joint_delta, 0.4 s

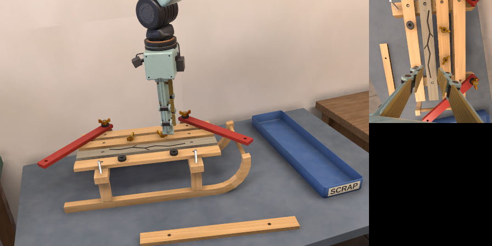R joints -17 38 103 -1 40 -29, 758 217 226, -1 -1 -100, 72 -69 0, 44. Torso joints 146. Base. Camera -97 773 764, 72 -52 -47, -61 -79 -5

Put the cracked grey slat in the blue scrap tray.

R469539434507517404500 B500500500
